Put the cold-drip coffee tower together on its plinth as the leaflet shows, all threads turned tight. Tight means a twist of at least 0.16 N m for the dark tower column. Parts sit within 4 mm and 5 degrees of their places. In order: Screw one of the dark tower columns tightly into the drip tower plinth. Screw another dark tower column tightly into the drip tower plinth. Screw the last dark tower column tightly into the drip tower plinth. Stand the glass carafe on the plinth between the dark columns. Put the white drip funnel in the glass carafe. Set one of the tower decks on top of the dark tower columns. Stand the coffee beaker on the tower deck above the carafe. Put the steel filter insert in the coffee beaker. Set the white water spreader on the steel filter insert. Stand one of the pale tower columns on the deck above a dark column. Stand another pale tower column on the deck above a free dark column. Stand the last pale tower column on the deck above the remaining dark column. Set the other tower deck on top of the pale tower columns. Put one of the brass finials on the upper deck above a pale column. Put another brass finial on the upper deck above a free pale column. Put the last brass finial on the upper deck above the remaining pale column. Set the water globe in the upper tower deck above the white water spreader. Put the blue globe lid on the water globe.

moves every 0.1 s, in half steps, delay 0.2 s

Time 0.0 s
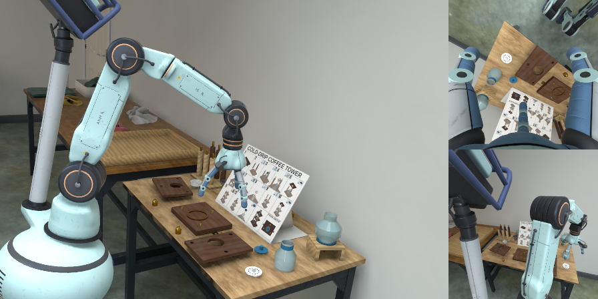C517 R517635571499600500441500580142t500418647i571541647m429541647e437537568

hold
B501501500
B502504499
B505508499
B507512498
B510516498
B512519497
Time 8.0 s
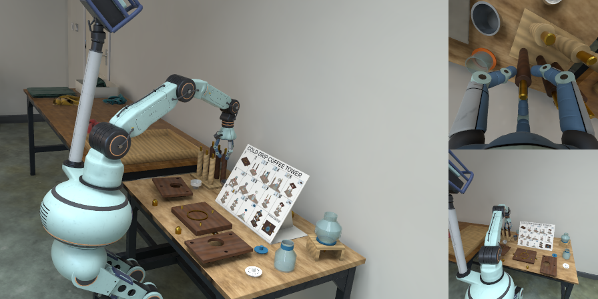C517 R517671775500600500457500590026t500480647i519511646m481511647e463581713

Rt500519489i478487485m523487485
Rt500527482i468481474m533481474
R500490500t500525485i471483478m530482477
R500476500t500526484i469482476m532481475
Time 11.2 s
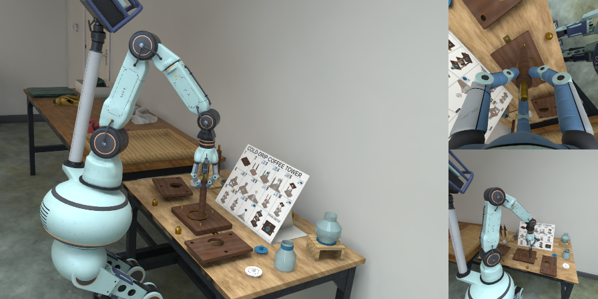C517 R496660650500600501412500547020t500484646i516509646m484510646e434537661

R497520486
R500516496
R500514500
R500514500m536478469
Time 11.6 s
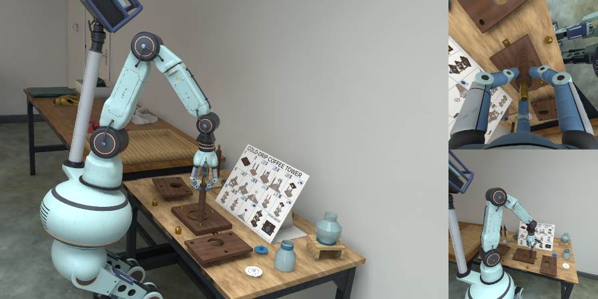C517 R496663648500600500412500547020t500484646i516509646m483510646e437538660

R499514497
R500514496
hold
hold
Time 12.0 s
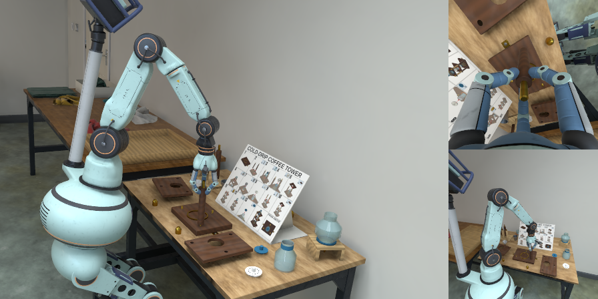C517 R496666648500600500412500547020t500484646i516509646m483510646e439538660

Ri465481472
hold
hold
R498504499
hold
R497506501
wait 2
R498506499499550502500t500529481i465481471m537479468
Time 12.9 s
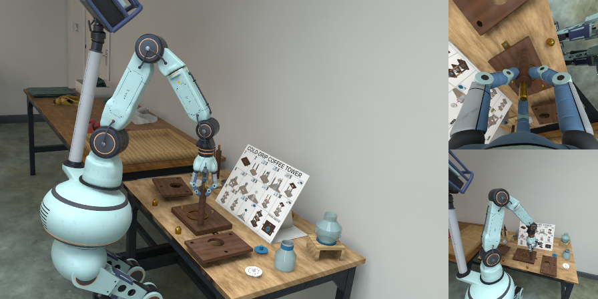C517 R496667647500600500412500547020t500483646i515509645m483509646e440539659

R498506499499600502500
R497506501500620500500
R497504501500622500500
R498504499502622501500i464480470m537478467
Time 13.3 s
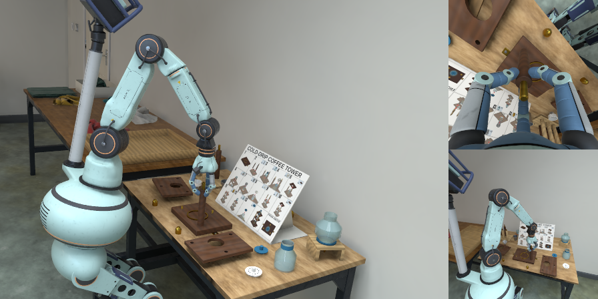C517 R496667647500600500442500581020t500484646i516509645m484510646e440539660

R500506500502622501500
R500506500500620500500
R500504500500620500500i464480469
R500504500500622500500
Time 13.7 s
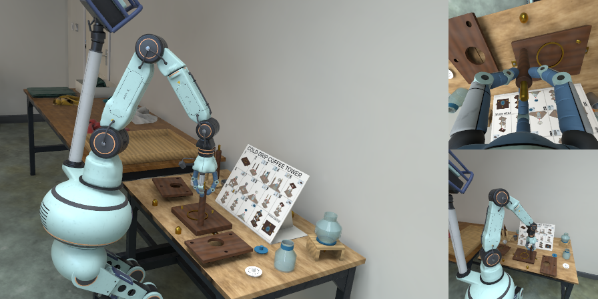C517 R496667647500600500528500596020t500484646i516509645m484510646e440539659

R500506500500622500500
R502506501501622498500
R503504499503620499500
R501504498502620501500
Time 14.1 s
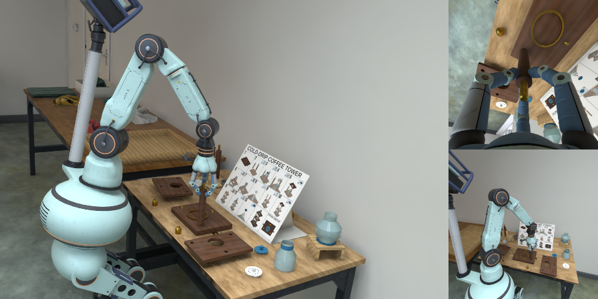C517 R496667647500600500588500548020t500484646i516509645m484510646e440539660

R501506498500622500500
R501506498500622500500
R502504496501622498500t500530480i463481468m537477466
R502504496501620498500
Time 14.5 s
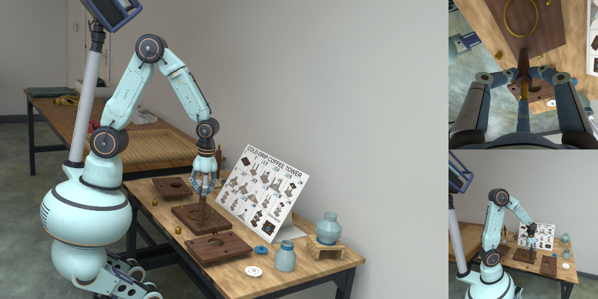C517 R496667648500600500587500451020t500484646i516509645m484510646e440539660

R500506496500620500500
R500506496500620500500
R499504497501620498500
R499504497501622498500
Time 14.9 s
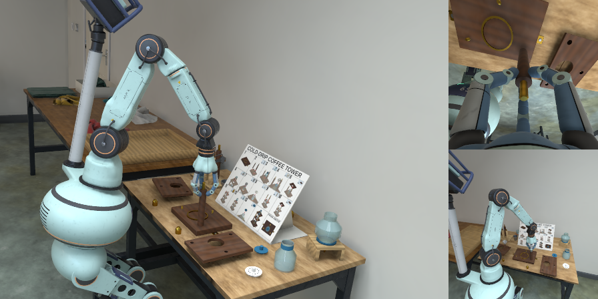C517 R496667648500600500516500401020t500483646i516508645m484509645e440539660

R499506497500620500500
R499504497500622500500
R497504497500622500500
R497506497500620500500
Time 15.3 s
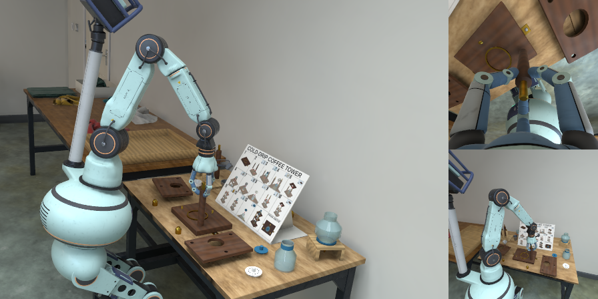C517 R496668648500600500433500426020t500483646i516508645m484509645e440539660

R498504499500612500500
R498504499500572500500
hold
hold
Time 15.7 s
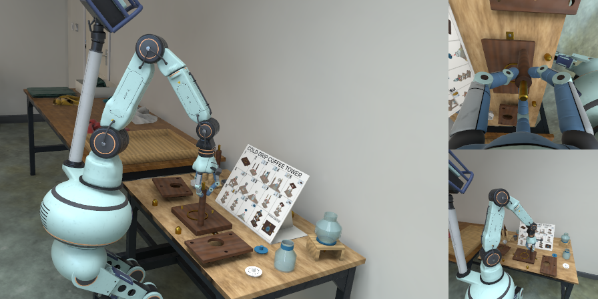C517 R496668647500600500400500493020t500483646i516508645m484509645e440539660

hold
R498506499500498500500t500517492i479489488m522487487
R498506499500496500500t500499500i499500500m501500500
R498504499499496502500t500498500i502501500m499501500
R498506499499488502500t500496500i503502500m497502500
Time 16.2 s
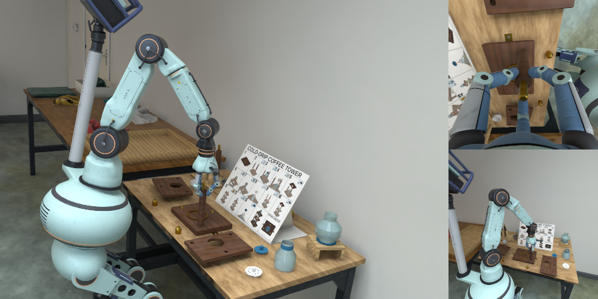C517 R496668647501600500400501504020t500483646i516509645m484509646e440539660

R498506499500448500500t500497500i503502500m497502500
R500502500500406500500
R500498500500386500500m499501500
R500498500500380500500
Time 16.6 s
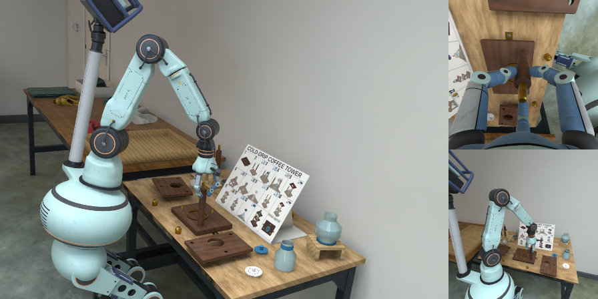C517 R496668647500600500401500485027t500478646i518510646m480511646e441539659

R500500500500382500500t500498500i501501500
R500500500498382499500
R500498500498380499500i501501500m499501500
R500498500500382500500t500499500i501501500
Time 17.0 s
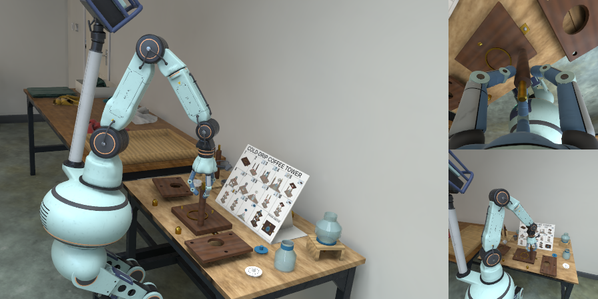C517 R496668647500600500448500415030t500477646i520511646m479511646e441539659

R500500500499382502500t500499500
R500500500499384502500i501501500
R500500500500382500500i501500501
R500500500500382500500i501500501
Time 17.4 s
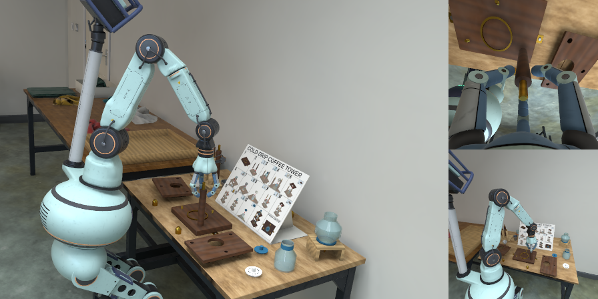C517 R496668647500600500534500406033t500475646i521512646m479512646e441539659

R500500500500382500500
R500500500500380500500
R501500498498382499500
R500500500498382499500
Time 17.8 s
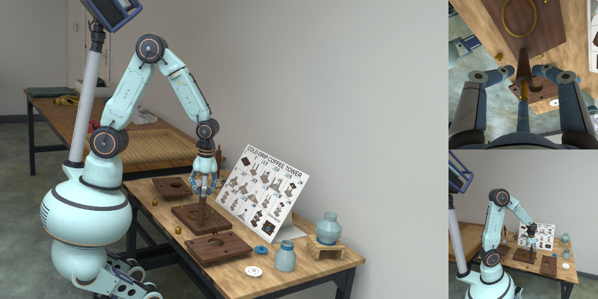C517 R496668647500600500595500467034t500475646i522513647m478512646e441539659

R500498500499382502500
R500498500499384502500
R500500500500384500500
R500500500500382500500
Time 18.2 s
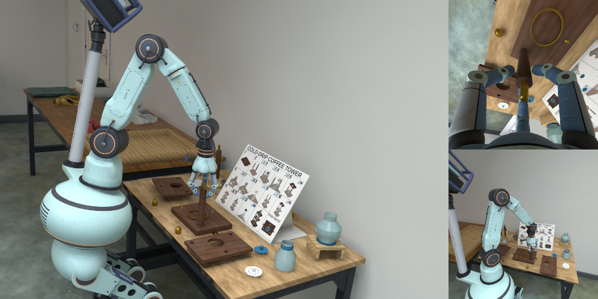C517 R496668647500600500590500544034t500475646i522513647m478512646e441539659

R500500500498380499500
R500500500498380499500
R500500500500382500500
R500500500500382500500
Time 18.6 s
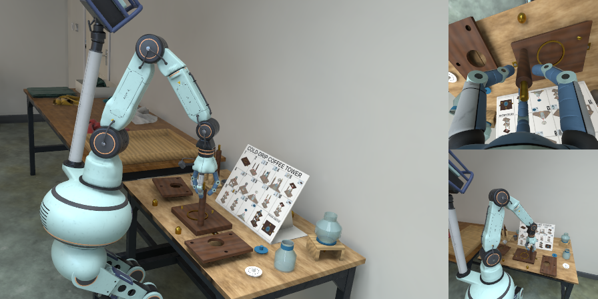C517 R496668647500600500523500597034t500475646i522513647m478512646e440539659

R500500500498382499500
R500500500498390499500
R500500500499432502500
R500500500500478500500
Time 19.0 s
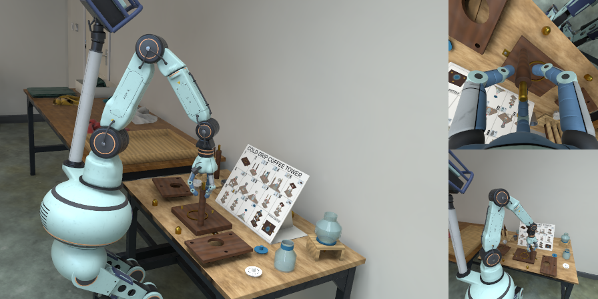C517 R496668647500600500430500571034t500475646i522513647m478512646e440539659

R500500500500496500500
hold
hold
R502500501500498500500t500505501i494497500m504498501
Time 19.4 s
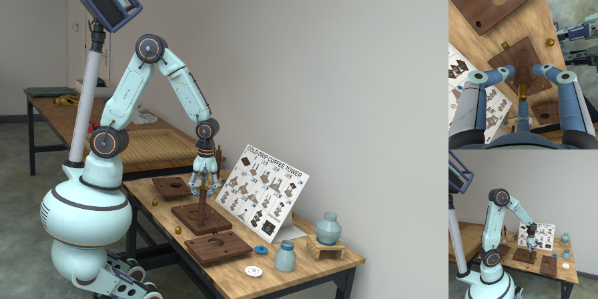C517 R496668647500600500412500547034t500475646i522512647m478512646e440539659

Rt500505500i496498499m503498500
Rt500509496i487493494m511494495
R500500500500510500500t500505500i496498500m504498500
R500500500500552500500t500501500i499499500m502499500
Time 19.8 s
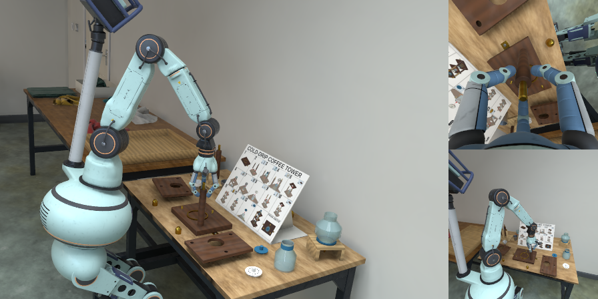C517 R496668647500600500411500546028t500478647i519511647m480511647e441539659

R500498500500596500500t500514494i483491491m518490491
R500500500501616498500t500526484i468483476m531481476
R500500500501618498500t500531479i463480467m537477467
R500498500500618500500i463481468
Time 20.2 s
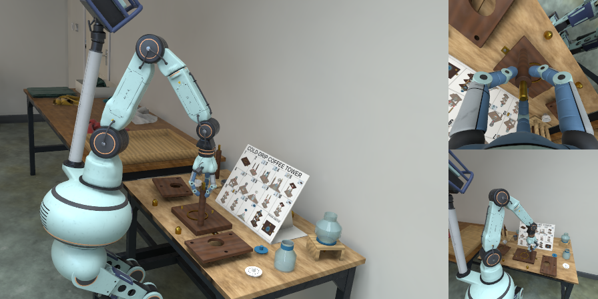C517 R496668647500600500435500576023t500481646i517509646m483511646e441539660

R500498500502620501500t500529481i464481469m535477468
R502498501502620501500i464482469
R502498501500618500500
R502498501500618500500
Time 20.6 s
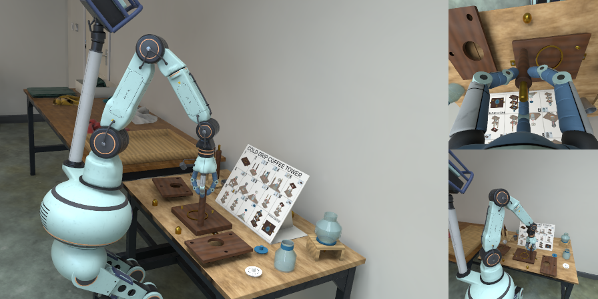C517 R496668647500600500519500598020t500483645i516508645m484511645e441539659

R500498500501618498500
R501498498501622498500
R503498499500620500500
R503498499502620501500
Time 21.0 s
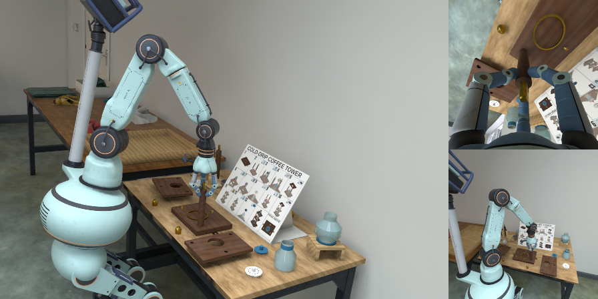C517 R496668647500600500588500548020t500483645i516508645m484511645e441539660

R501498498501620498500
R501498498501620498500i463483469m534476468
R501498498500618500500
R501498498500618500500
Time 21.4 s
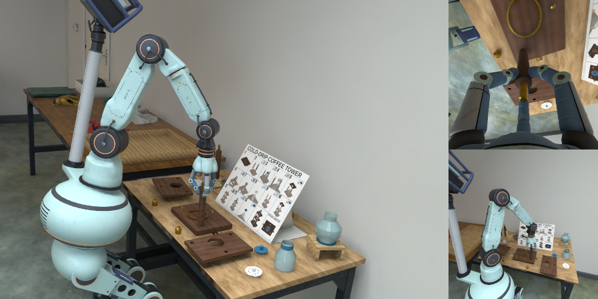C517 R496668648500600500592500460020t500483645i516508645m485511645e441539660

R499498497501620498500
R499498497501620498500
R499498497500620500500
R499498497500620500500
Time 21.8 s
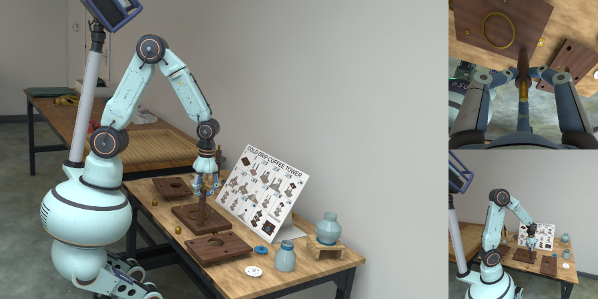C517 R496668648500600500527500404020t500483645i516508645m484510645e441539660

R498498499500618500500
R498498499500620500500
R498498499500620500500
R498498499501620498500
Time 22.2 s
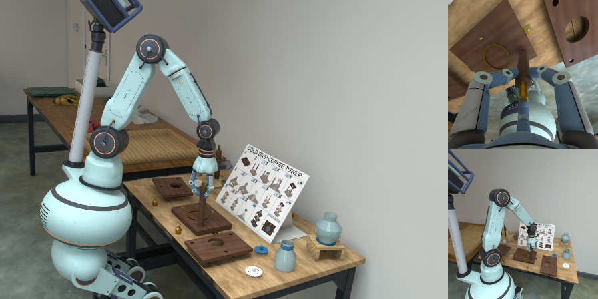C517 R496668647500600500441500419020t500483645i515508645m484510645e441539660

R498498499501610498500i463484469
R498498499500570500500
R497498501499524502500
hold
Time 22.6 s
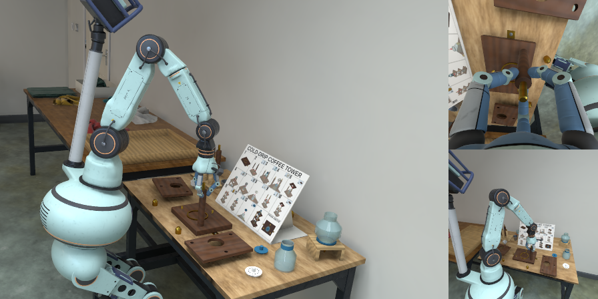C517 R496668647500600500400500494020t500483645i515508645m484510645e441539659

R499498502500500500500
Rt500522487i471486479m528481478
R497498501500496500500t500508497i489495495m511493495
R497498501500494500500t500499500i501500500m499500500
R499498502500494500500t500497500i502502500m498502500
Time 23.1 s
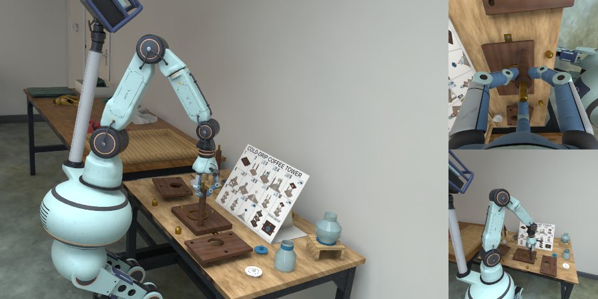C517 R496668647500600500400500505020t500483645i515509645m483510645e441539659

R499498502500486500500t500496500i504502500m497502500
R500500500500446500500
R500500500500406500500
R500500500498386499500t500498500i502501500m498501500
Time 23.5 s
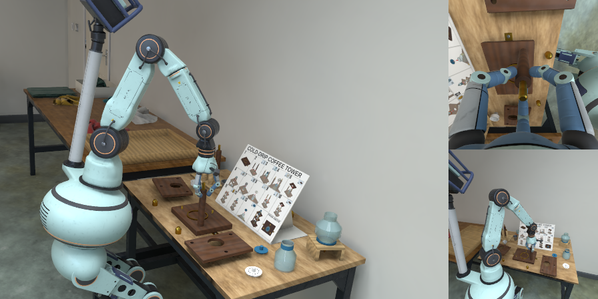C517 R496668647500600500400500499026t500479646i518510645m481511646e441539660

R500500500498382499500t500497500i502502500
R500500500499382502500i503502501
R500500500499382502500t500498501m499501501
R500500500500382500500m499501501
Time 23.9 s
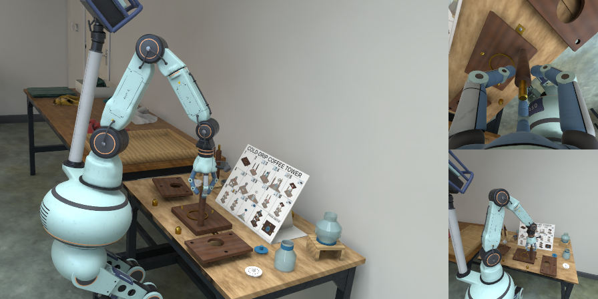C517 R496668647500600500431500428032t500476646i520511645m479512646e441539660

R500500500500380500500t500499501
R500500500500382500500
R500500500500382500500
R500500500500380500500
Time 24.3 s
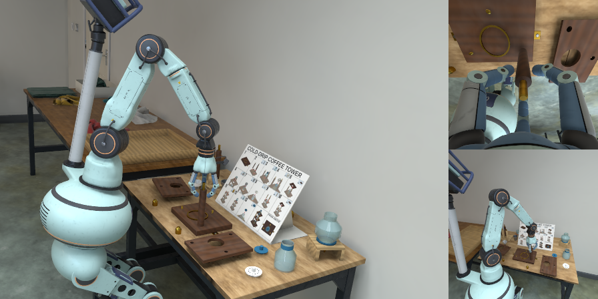C517 R496668647500600500512500401036t500474647i522513646m477513647e441539660

R500500500500382500500
R501500498500384500500
R501500498498382499500
R500500500498380499500
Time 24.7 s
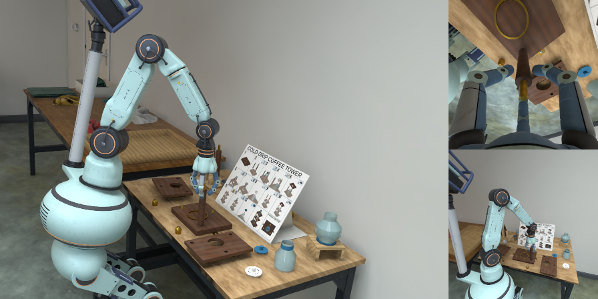C517 R496668647500600500585500447036t500474647i522513646m477513647e441539659

R499500502499382502500
R500500500499382502500
R500500500498382499500
R500500500498382499500
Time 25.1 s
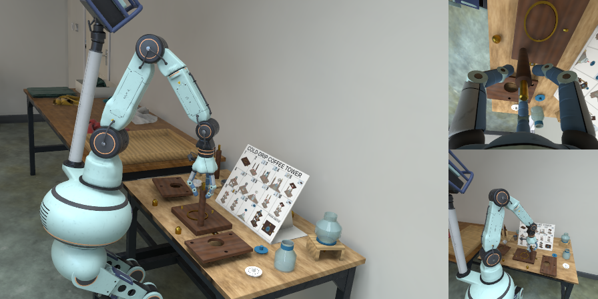C517 R496668647500600500597500523036t500474647i522513646m477513647e441539659

R500500500500382500500
R500500500499382502500
R500500500497382501500
R500500500500382500500
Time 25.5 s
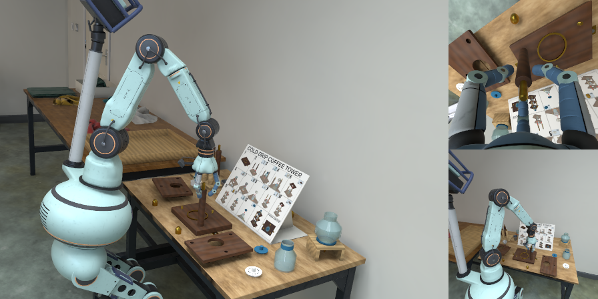C517 R496668647500600500533500594036t500474647i522513646m477513647e441539659

R500500500500384500500
R500500500500384500500
R500500500500388500500
R500500500500430500500
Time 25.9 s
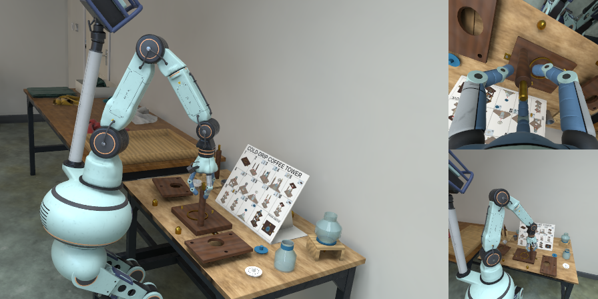C517 R496668647500600500448500586036t500474647i522513646m477513647e441539659

R500500500498474499500
hold
hold
R500500500500500500500t500507500i495498501m505497500
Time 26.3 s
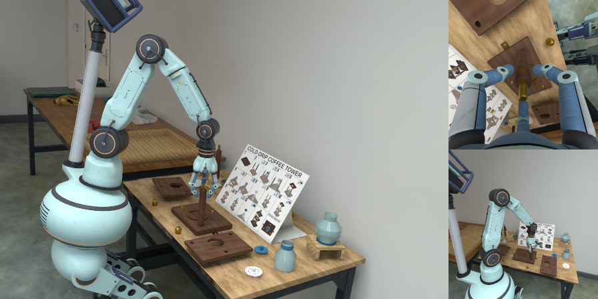C517 R496668647500600500412500547036t500474647i522513646m477513647e441539660

R500500500500498500500t500512500i490495501m510494500
Rt500509500i492496500m508495500
R500500500500510500500t500509496i488493494m512493494
R500500500502554501500t500519488i477486483m525486483
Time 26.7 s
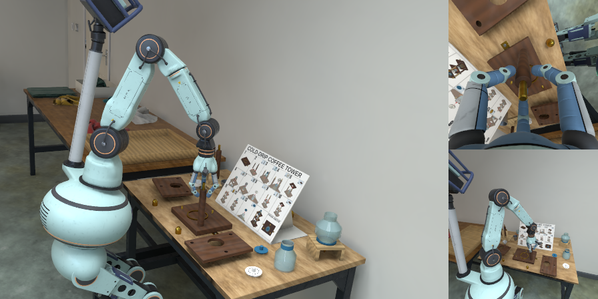C517 R496668647500600500411500546027t500479647i519511647m481511647e441539660

R500500500502596501500t500520488i476486483m525485482
R500500500500616500500t500521488i474486483m526484482
R500498500500618500500t500526484i468483475m531481475
R500498500501618498500t500529481i465481470m535478470
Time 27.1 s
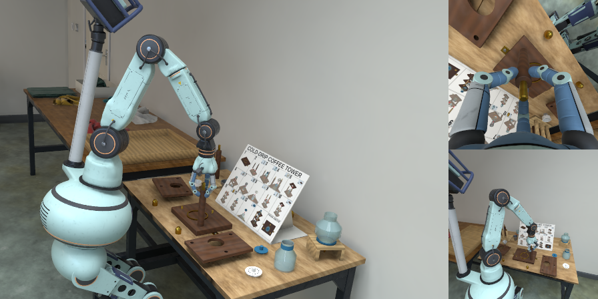C517 R496668647500600500435500576021t500482646i516509646m484510646e441539659

R500498500501618498500t500531479i463480468m536478467
R500498500500618500500
R500498500502618501500
R500498500502620501500t500530480m536477467
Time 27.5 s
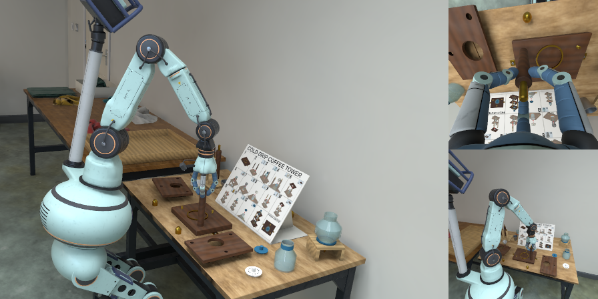C517 R496668647500600500507500600020t500483646i516509646m485510646e441539659

R500496500500620500500
R500496500500620500500
R500498500501620498500
R500498500501618498500
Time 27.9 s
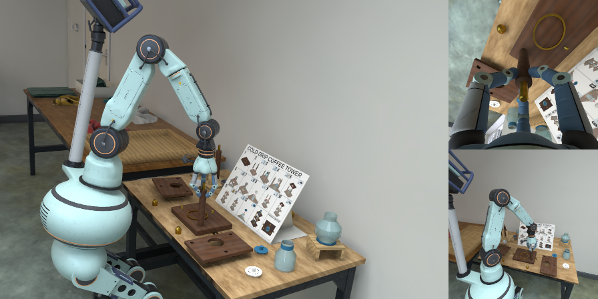C517 R496668647500600500588500548020t500483645i516509646m485510646e441539659

R502496501500620500500
R502498501502620501500
R500498500501620498500
R501498498501620498500
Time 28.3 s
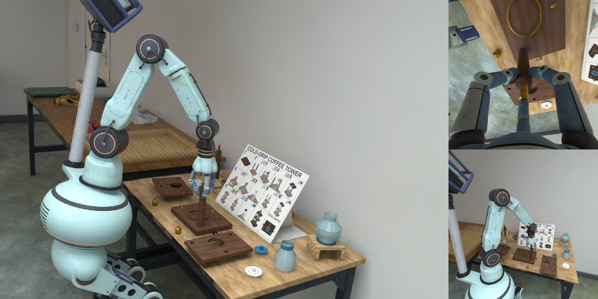C517 R496668647500600500592500460020t500483645i516509646m485509646e441539660

R501498498500620500500
R501498498500618500500
R500498500501618498500
R501498498501620498500
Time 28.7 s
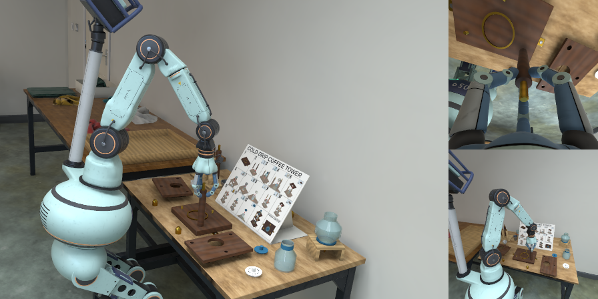C517 R496668648500600500526500403020t500483645i516509646m485509646e441539659

R501498498500618500500
R501498498500620500500
R500498500501618498500
R498498499501620498500
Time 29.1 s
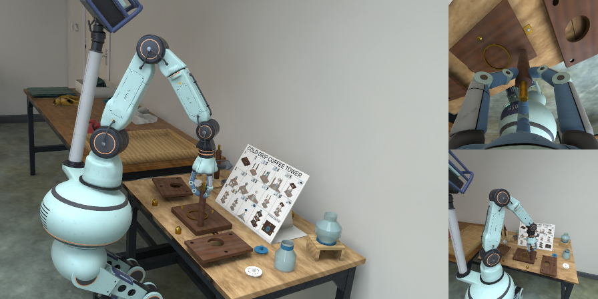C517 R496669648500600500441500420020t500483645i516509646m485509646e441539660

R498498499502610501500
R500498500502570501500
R498496499500526500500
Rt500528482i465482472m533478470
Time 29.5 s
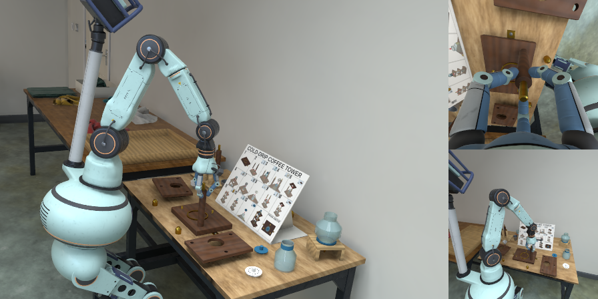C517 R496669648500600500400500493020t500483645i516509646m485509646e441539659

R500498500t500523487i471485479m528481478
Rt500519489i476487484m524484483
R498496499500498500500t500507497i491495496m509494496
R498498499500496500500t500499500i501500500m500501500
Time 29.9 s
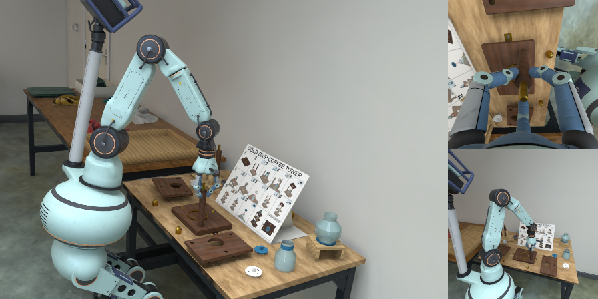C517 R496669647500600500400500505020t500483646i516509646m484509646e441539659

R500498500500494500500t500497500i503502500m498502500
R500498500500486500500t500496500i504502500m497503500
R500500500500448500500
R500500500498406499500
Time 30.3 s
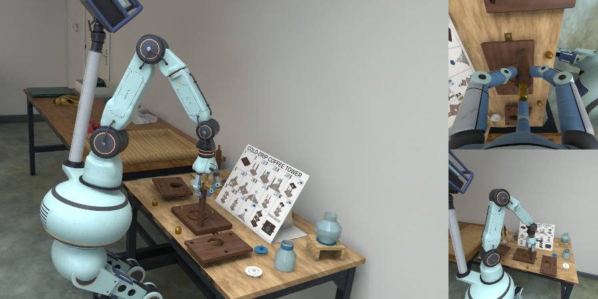C517 R496668647500600500400500501026t500479646i518510646m482511647e441539659

R500500500498386499500t500498500i502501500m498501500
R500500500500382500500
R500500500500380500500t500498500i501501500m498500500
R500500500500380500500
